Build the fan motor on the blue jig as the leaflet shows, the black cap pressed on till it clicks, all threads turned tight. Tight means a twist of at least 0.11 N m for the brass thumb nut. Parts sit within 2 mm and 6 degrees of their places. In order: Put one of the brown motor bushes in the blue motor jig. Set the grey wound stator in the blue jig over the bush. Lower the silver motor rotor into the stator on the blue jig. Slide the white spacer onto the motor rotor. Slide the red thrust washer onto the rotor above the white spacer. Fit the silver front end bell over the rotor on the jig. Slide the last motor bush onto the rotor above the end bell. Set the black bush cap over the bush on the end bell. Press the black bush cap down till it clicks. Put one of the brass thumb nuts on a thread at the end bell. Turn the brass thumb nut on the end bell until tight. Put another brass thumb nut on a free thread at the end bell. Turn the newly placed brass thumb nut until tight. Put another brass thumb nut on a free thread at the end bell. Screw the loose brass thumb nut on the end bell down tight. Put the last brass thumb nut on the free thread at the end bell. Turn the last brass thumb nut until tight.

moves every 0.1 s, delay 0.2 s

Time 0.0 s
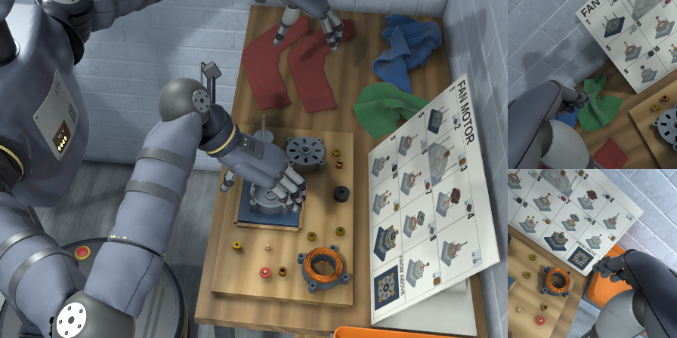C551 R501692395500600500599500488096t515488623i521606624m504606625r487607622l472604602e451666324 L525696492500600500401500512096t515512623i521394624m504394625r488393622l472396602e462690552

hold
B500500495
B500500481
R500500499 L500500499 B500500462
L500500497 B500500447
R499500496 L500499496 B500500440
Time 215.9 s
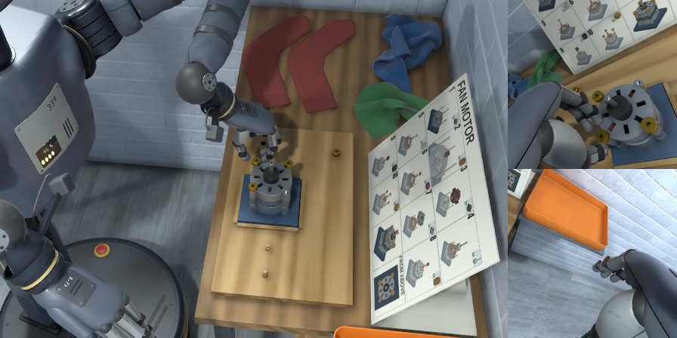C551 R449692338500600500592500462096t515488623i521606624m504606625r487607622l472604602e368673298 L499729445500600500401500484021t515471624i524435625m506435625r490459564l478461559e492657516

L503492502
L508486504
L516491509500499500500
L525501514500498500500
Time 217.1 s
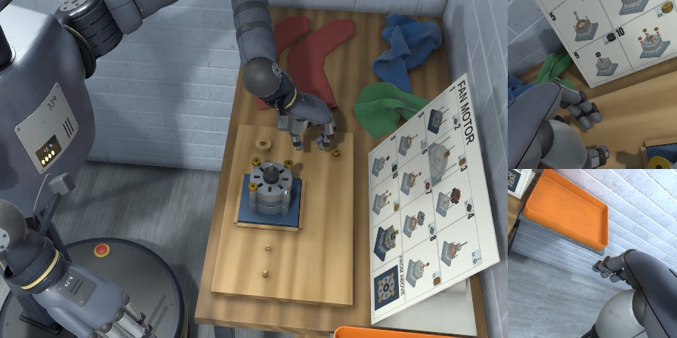C551 R449692338500600500592500462096t515488623i521606624m504606625r487607622l472604602e368673298 L533740462500600500403500477029t515475624i524431625m506431625r490459566l478461560e487666531

L526515514500498500500e501515502
L517510509e501506500
L508504504e501502499
Le500501500
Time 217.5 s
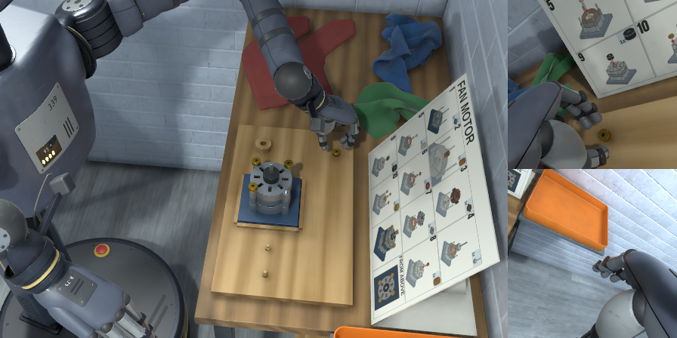C551 R449692338500600500592500462096t515488623i521606624m504606625r487607622l472604602e368673298 L544747468499600500403499475029t515475624i524431625m506431625r490459566l478461560e487671531

hold
hold
L500500500
hold
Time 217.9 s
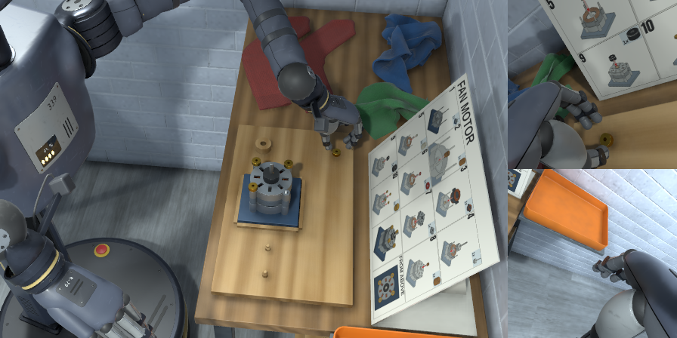C551 R449692338500600500592500462096t515488623i521606624m504606625r487607622l472604602e368673298 L545747469500600500403500475029t515475624i524431625m506431625r490459566l478461560e487671531

L499503501
L498509502499499499500
L498512502
L499512501
L500510500t500497500i500501500m500501500
L500508500t501492499i499503499m500503499r500500498l501500498
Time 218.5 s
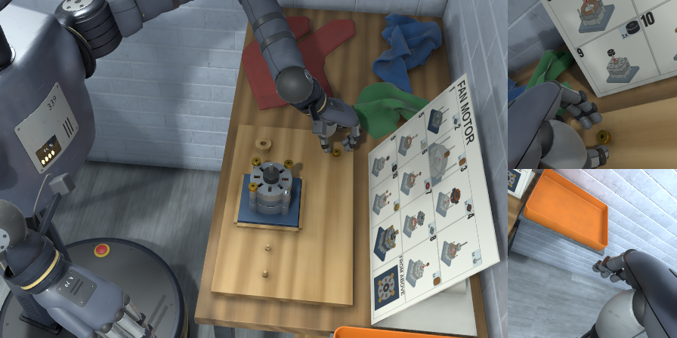C551 R449692338500600500592500462096t515488623i521606624m504606625r487607622l472604602e368673298 L545751470501600499403500474029t515475624i524431625m506431625r490459566l478461560e487673531

L501504500t500497500i500501500m500501500r500501500l501500500
Lt500502500r500500501
Lr500500501
Lt500498500i500503500m500504500
